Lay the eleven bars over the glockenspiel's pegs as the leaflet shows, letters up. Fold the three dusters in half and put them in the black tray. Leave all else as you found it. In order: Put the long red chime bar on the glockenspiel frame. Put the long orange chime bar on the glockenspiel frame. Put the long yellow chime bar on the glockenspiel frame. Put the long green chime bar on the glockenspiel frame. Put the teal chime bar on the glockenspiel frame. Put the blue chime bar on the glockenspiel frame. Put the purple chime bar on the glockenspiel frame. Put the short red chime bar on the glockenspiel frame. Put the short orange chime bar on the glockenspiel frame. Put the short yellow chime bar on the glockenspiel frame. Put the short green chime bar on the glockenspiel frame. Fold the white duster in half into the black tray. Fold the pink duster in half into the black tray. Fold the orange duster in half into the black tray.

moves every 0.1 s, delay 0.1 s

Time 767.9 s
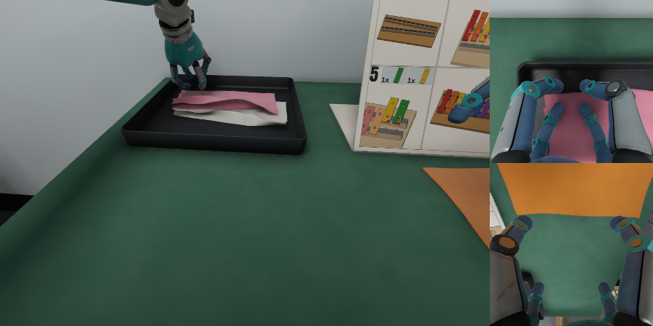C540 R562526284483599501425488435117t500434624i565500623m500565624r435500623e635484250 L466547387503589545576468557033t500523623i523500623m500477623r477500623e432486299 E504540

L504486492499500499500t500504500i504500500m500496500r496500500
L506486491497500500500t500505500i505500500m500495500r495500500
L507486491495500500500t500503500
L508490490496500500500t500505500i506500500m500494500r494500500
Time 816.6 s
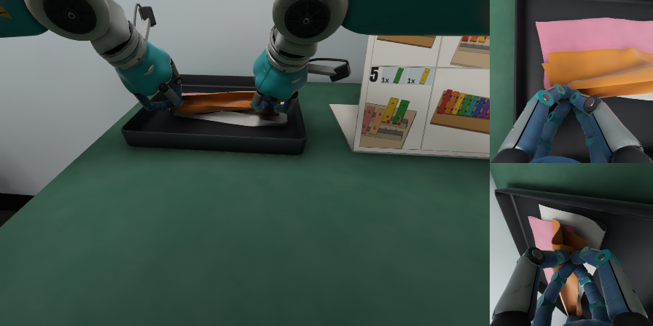C540 R508544344490580559423532444009t500488621i509500620m500510620r496500617e582495285 L463544348520580557572449547001t500503625i510500625m500489617r494500622e388498283 E504540

R499505488 L499505488499500500500
R499504489499500500500 L499504490
R500502492 L499502492
R500501494 L499501494
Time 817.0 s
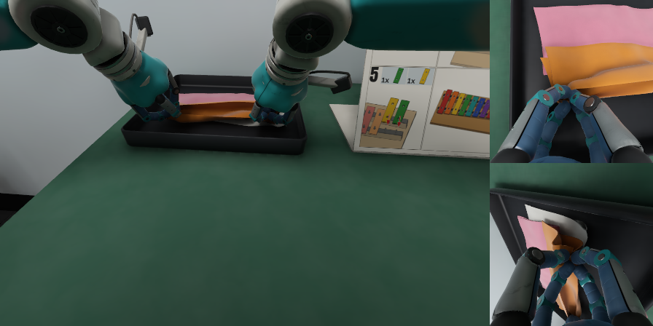C540 R508546340490581558423531444009t500488621i509500620m500510620r496500617e582497285 L463546344520580556572449547001t500503625i510500625m500489617r494500622e387499282 E504540

L500500496499500500500
hold
hold
hold
